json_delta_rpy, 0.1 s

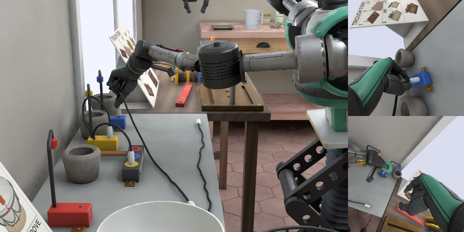R 414 -268 1217, 0 0 -100, 100 0 0, 15, tips 15 26 125, 15 69 126, 7 43 74, -10 40 66, -21 39 60. L 653 -155 934, 43 18 -88, -39 92 0, 0, tips 15 -37 125, 16 -56 126, 6 -44 75, -10 -40 66, -21 -39 59. Base. Camera 321 1241 1343, 10 -95 -30, -99 -11 -1

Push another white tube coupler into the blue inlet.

{"left": {"position": {"x": -0.4, "y": -1.1, "z": -0.2}, "thumb": {"thumb_x": 1.9, "thumb_y": -10.4, "thumb_z": -5.9}, "index": {"index_x": 2.9, "index_y": 10.5, "index_z": -6.3}, "middle": {"middle_x": 0.0, "middle_y": 0.0, "middle_z": -1.0}, "ring": {"ring_x": 0.0, "ring_y": 0.0, "ring_z": -2.0}, "little": {"little_x": 0.0, "little_y": 0.4, "little_z": -1.5}}}
